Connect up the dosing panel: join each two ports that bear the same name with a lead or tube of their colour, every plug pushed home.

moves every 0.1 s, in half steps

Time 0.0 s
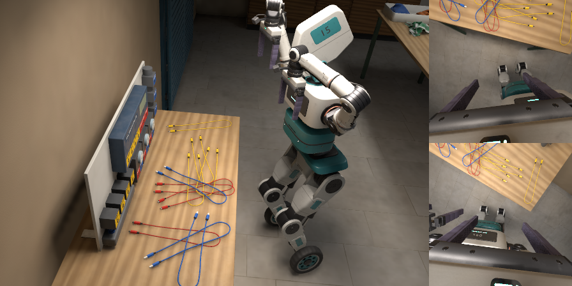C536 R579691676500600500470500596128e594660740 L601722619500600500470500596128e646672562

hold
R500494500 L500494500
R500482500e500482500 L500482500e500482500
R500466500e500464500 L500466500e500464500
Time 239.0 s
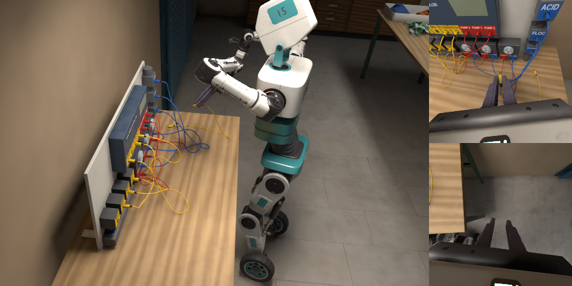C536 R553771799476597506526500597032e643712795 L500745661437577486478500598012e511673608

L459436389496464505500e539450410
L459438389496466505500e544460411
L458442391498468506500e552464412
L458450391498474506500e547482408
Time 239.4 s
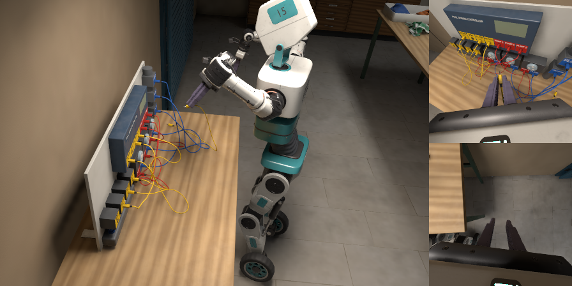C536 R553771799476597506526500597032e644712795 L492734640439574472458500591012e521664587

L454472392497488503500e535518396
L451498395497504501500e523560379
L447524398500518500500
L445540399501528498500
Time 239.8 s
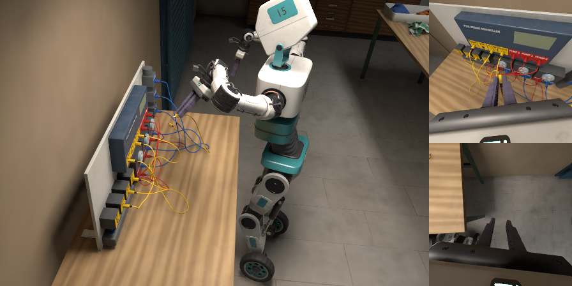C536 R552771799476597506526500597032e644712795 L480734614438574475462500592012e528676560

L446544402501530498500
L447544405501532498500
L447546405499532497500
L446546402498532499500
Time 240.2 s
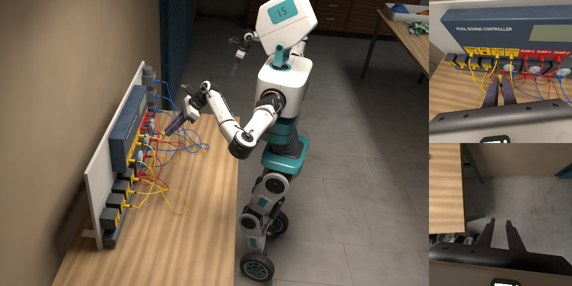C536 R553771799476597506526500597032e644712795 L469744593436576491486500599012e545710537

L444544403498532499500
L443542411498528499500
L438532433498522499500
L434520457498514499500
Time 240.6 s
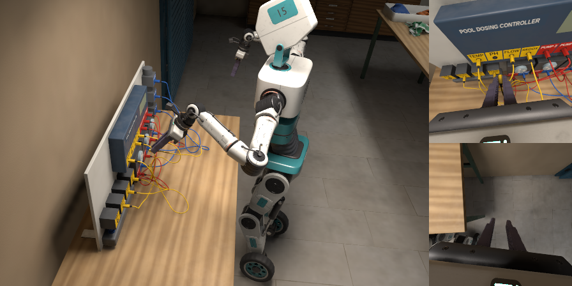C536 R553771799476597506526500597032e644712795 L458751577436577503504500600012e558727534

L441510480500506500500
L451502496500502500500
L468498502
L484498503
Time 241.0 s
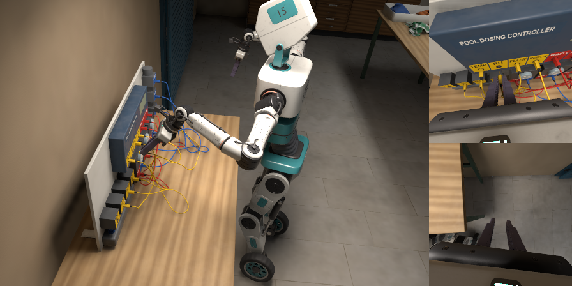C536 R552771799476597506526500597032e644712795 L447753575437577505508500600012e553721535

hold
L498500499
hold
hold
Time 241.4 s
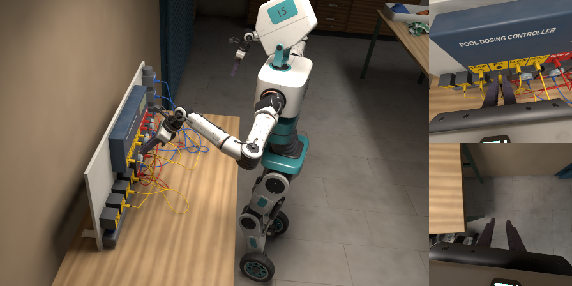C536 R553771799476597506526500597032e644712795 L447753574437577505507500600012e553720535

hold
hold
L493498502
L484498503
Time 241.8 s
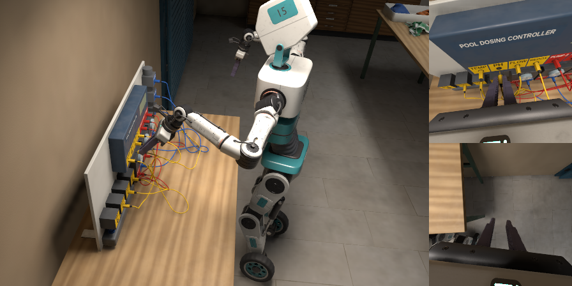C536 R553771799476597506526500597032e643712795 L446753575436577505507500600012e552719535

L482498503
L485500501
L485500499
L485500501
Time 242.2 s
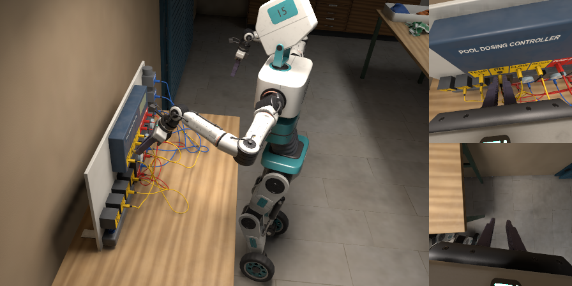C536 R553771799476597506526500597032e643712795 L443753575437577505507500600012e549716535

L489498503
hold
L495498503
hold
L495498503
L489498503501502504500
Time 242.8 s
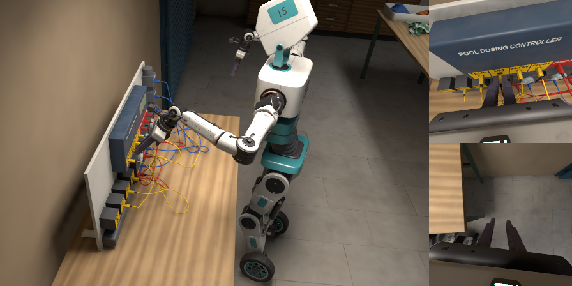C536 R553771799476597506526500597032e643712795 L442753575437578504507500600012e548715536

L482496504500502506500
L475494504501502509500
L472494503
L475494504501500511500
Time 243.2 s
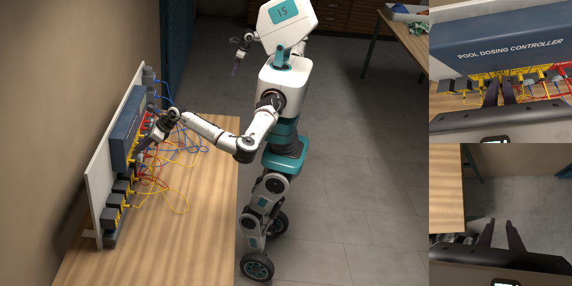C536 R553771799476597506526500597032e643712795 L440753575436577505508500600012e548714536

L480494504500500513500
L482494503502502507500
L489496503501502503500
L493498502500500500500
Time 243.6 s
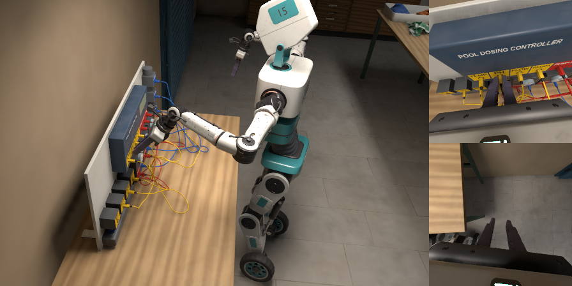C536 R553771799476597506526500597032e644712795 L440753575436576505508500600012e548715536

L497498501500500500500
L499498502500500500500
hold
hold
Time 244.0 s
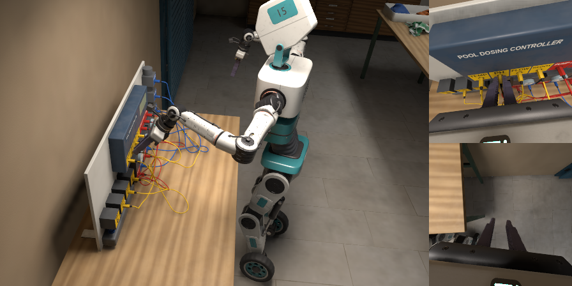C536 R553771799476597506526500597032e644712795 L440753575436577504507500600012e548714536

L497500501500500500520
hold
L500500500
L504498499
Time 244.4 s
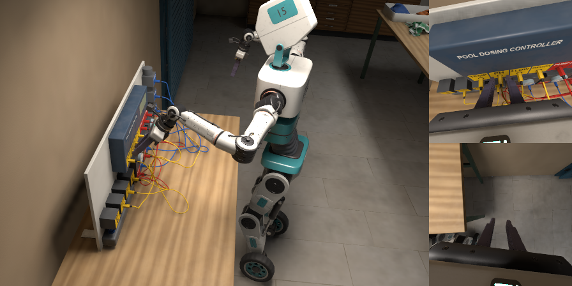C536 R553771799476597506526500597032e644712795 L440753575436577504507500600032e548714536

L518492497
L532484498
L551476500500502500500
L563472506501502498500
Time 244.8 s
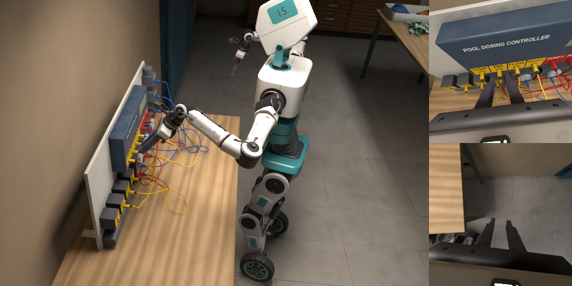C536 R553771799476597506526500597032e644712795 L447749575436577505508500600032e552719535

L565476528500506494500
L559486558499512491475
L550498590498516487500
L544508614497520484500
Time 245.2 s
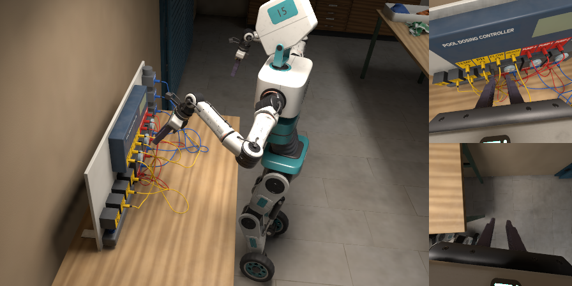C536 R553771799476597506526500597032e643712795 L461746590443581510518500598020e552718535

L540510621496522482500
L539510623497522482500
L539512623497522484500
L541516623496522486500e435430550
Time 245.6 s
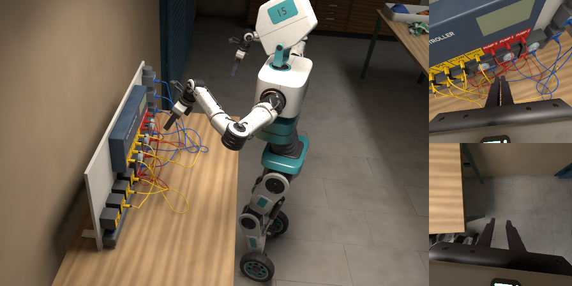C536 R553771799476597507526500597032e643712795 L470749617455588515534501594004e538704541

L542522621499520491500e442436553
L542530615501518498500
L543538611503518503500
L543542611506516506500
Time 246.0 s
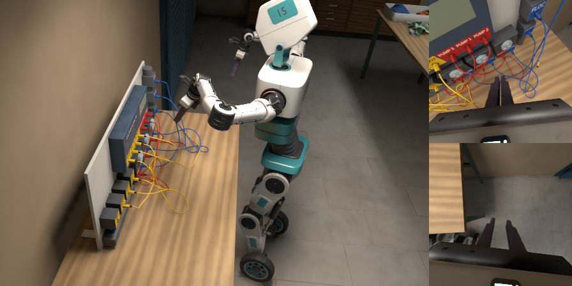C536 R553771799476597507526500597032e643712795 L479756643458589520546501589004e525692554

L543544611506516508500e446476573
L543546611506516508500e444478587
L545546612508514507500e445490596
L545546612508514507500e448500605
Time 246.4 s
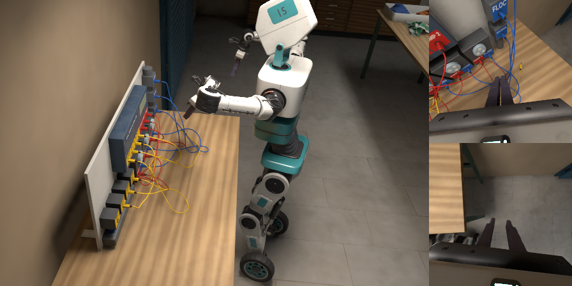C536 R553771799476597507526500597032e643712795 L489767668456585528555501583004e513688574

L543546611508516509500e453512611
L538548607508516509500e460524607
L525558590508518507500e471540587
L508570572510518508500e478558560
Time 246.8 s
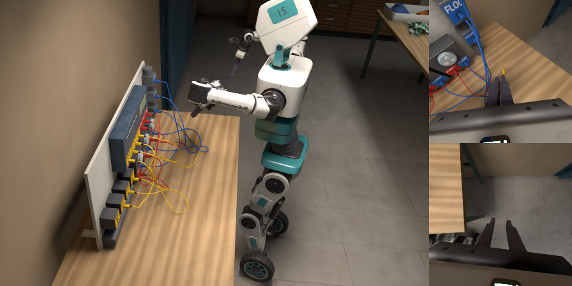C536 R553771799476597506526500597032e643712795 L496779689456581537565500576004e504692597

L485584546510520508500e484568524
L468594525508522507528e489572496
L461586515506518506500e493566489
L462570513505512504500e497554497
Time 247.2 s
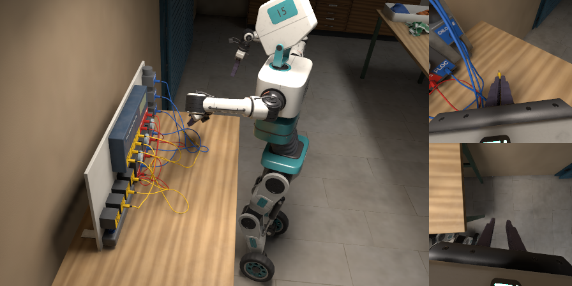C536 R552771799476597506526500597032e644712795 L491798695458578547575500566004e501707601

L470548515503508503500e498534506
L477532518
L483518513
L489510507
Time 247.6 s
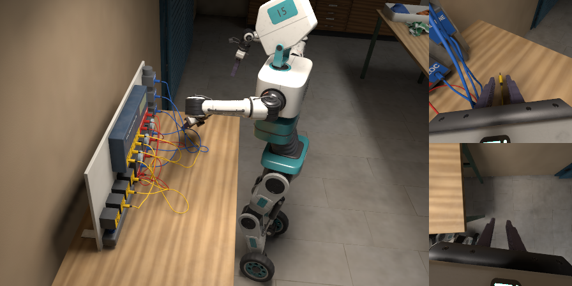C536 R553771799476597506526500597032e644712795 L487804699459577549577500564032e500713603

L495504503
hold
hold
L497510503
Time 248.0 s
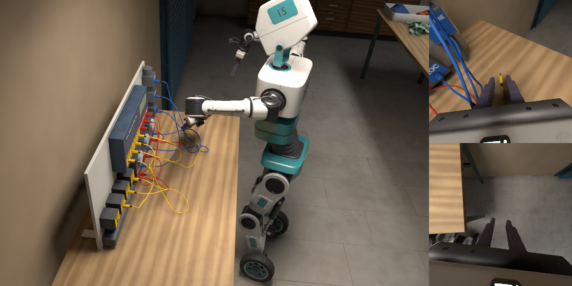C536 R553771799476597506526500597032e643712795 L486805699459577549577500564032e500713604

L496522507
L492532510
L493534508500498500500
L494528504
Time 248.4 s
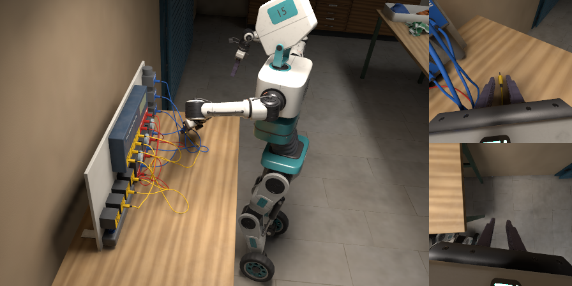C536 R553771799476597506526500597032e643712795 L485812701458577549576500565032e500718606

L497518501
L500508500
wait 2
L500500500500500500468
hold
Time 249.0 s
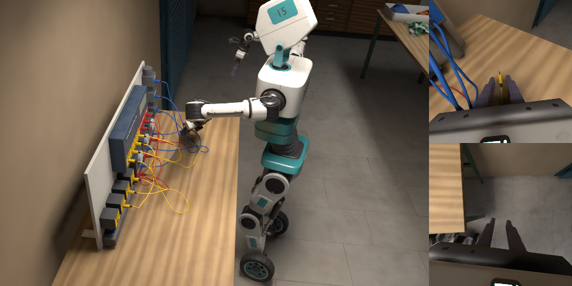C536 R553771799476597506526500597032e643712795 L484814701458577549576500565032e501720606

hold
hold
hold
hold
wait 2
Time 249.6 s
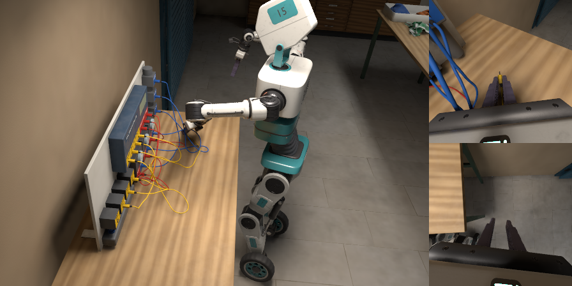C536 R553771799476597506526500597032e643712795 L484814701458577549576500565012e501720606

L503492499e499486504
L503484497e499484497
L508472494e499480491
L511462493499500497500e499470491
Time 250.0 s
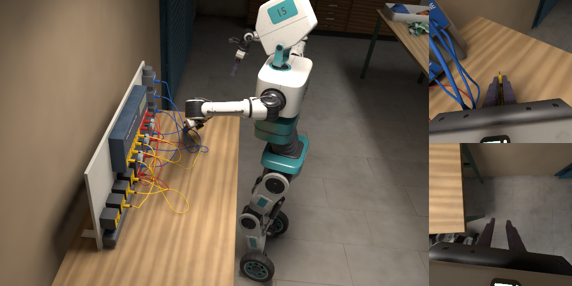C536 R552771799476597506526500597032e644712795 L486809700458577549576500565012e500717606

L523458493496496494500e497460501
L537458491490492492500e501454517
L556460491485486487500e502452532
L569466489481482481500e504454544
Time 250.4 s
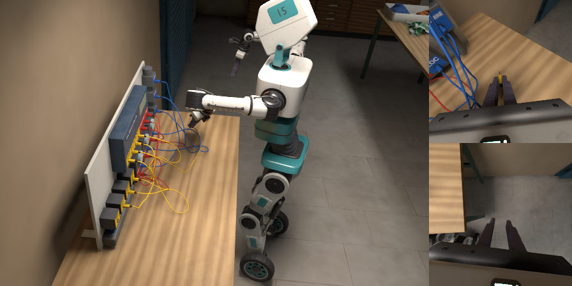C536 R553771799476597506526500597032e644712795 L495800698462584539570499571012e500708608

L570470475479480480500e506458538
L560472459480478479500
L546478439481476475500
L532482422481474475500
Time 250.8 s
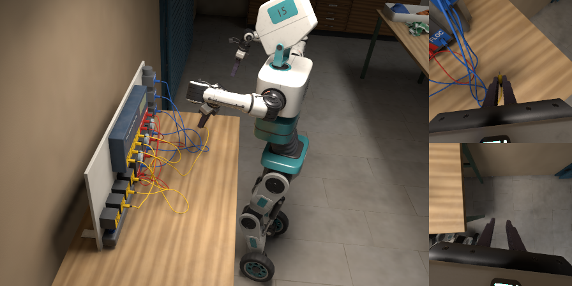C536 R553771799476597506526500597032e644712795 L507794687472594520557500582012e501700612

L523484411483472475500
L520484408485472474500e506482437
L518484407487474475500e509482427
L516484408490476480500
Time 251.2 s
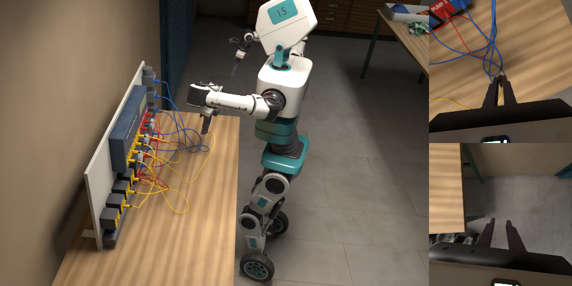C536 R553771799476597506526500597032e644712795 L512790667487599506539499592012e503696598

L509488410492480485500
L501494410494486492500
L494496411499490497500
L490498410499492502500
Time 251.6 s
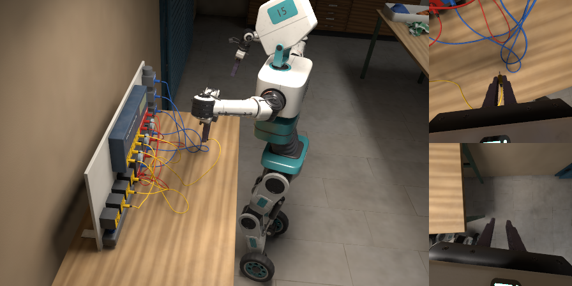C536 R553771799476597506526500597032e644712795 L512789647492600503530499595012e508697577

L490498410499492504500e548508406
L489498412501492504500e559514406
L489498412501494504500e570534405
L488498410499494504500e580548404
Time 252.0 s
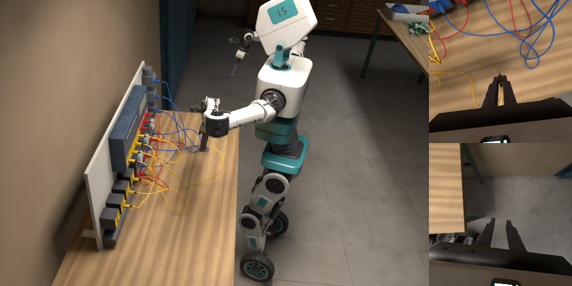C536 R553771799476597506526500597032e644712795 L510788628488599504525499597012e522701555

L485498411499494504500e587548415
L485498419500494506500
L489498450
L497500482
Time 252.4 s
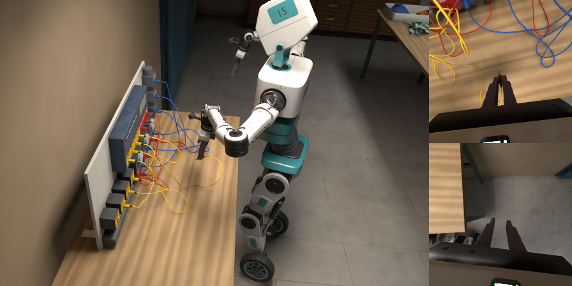C536 R553771799476597506526500597032e644712795 L508788613485599504522499598012e540711540

L498500499
hold
hold
hold
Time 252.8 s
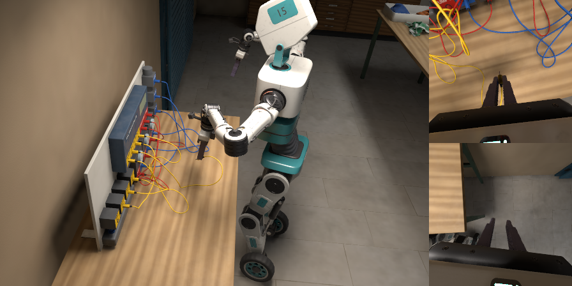C536 R553771799476597506526500597032e644712795 L508788614485599503522500598012e540711540

L489498465501498504500
L476496427503496511500
L470494412504496514500
L470494412502496513500
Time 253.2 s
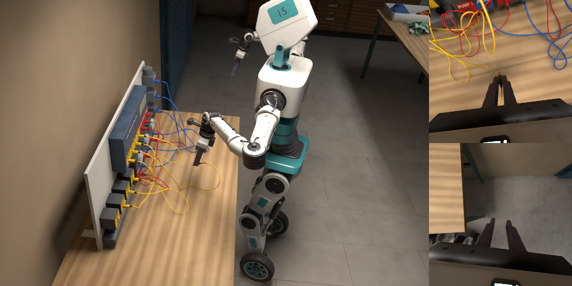C536 R553771799476597506526500597032e643712795 L504787601479598505520499598012e557718533

L470496414499496515500e595546487
L469494416499496515500e589546494
L469494416501496515500
L470496414502496513500
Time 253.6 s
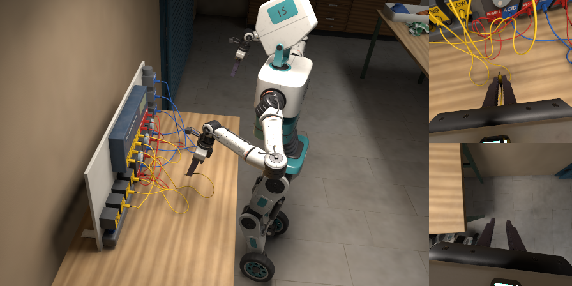C536 R553771799476597506526500597032e644712795 L496786580467594506517499599012e577728531

L466494413500496506500e539514503
L463492410498496499500e510508501
L458494404497496489500e472486497
L454494398495496477500e434470495
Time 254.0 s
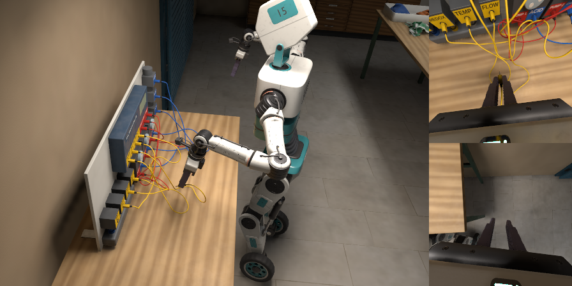C536 R553771799476597506526500597032e644712795 L488784558472596505514499599012e580728532

L446494396495496477500e423468498
L440496396496496486500e430470502
L436500394498496499500e448478504
L432502395498494512500e469488504
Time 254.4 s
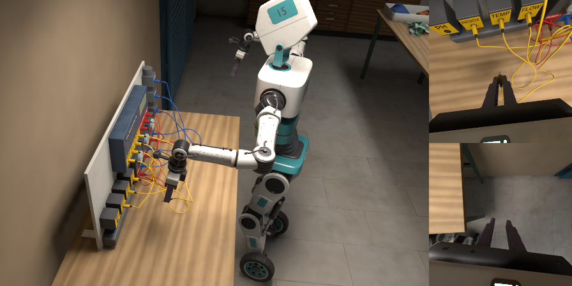C536 R553771799476597506526500597032e644712795 L476784538480598504512499599012e565722532

L429504396499494527500e489502503
L429506403502496539500e502514501
L430506413503498547500
L427506427502496551500
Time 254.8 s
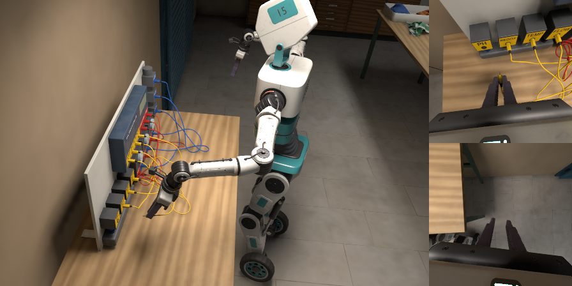C536 R553771799476597506526500597032e644712795 L459785515451587505509499600012e564724532

L427504448501496540500
L429502468501498528500
L437500487501500517500
L452500499
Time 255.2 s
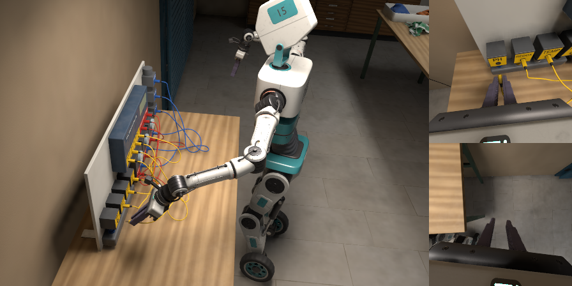C536 R553771799476597506526500597032e644712795 L445785509436577506508499600012e558723533

L472500503
L487500502498498499500e480480502
L494500500
hold
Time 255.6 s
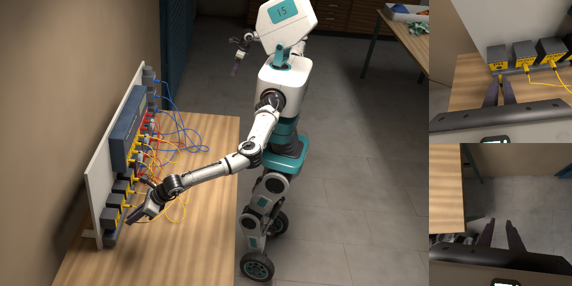C536 R553771799476597506526500597032e644712795 L442785509436577504507500600012e553719534

hold
hold
L493500502
L486500504
L484500503
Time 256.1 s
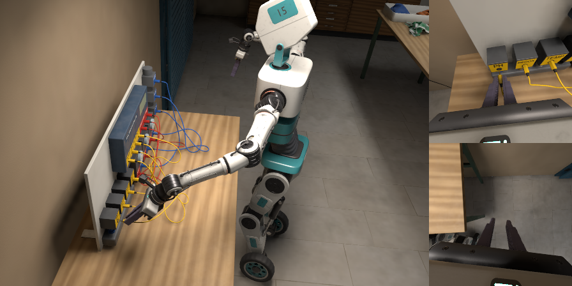C536 R553771799476597506526500597032e644712795 L440785509436577504507500600012e551718535

L484500503
L485500501
L485500501
L489500503
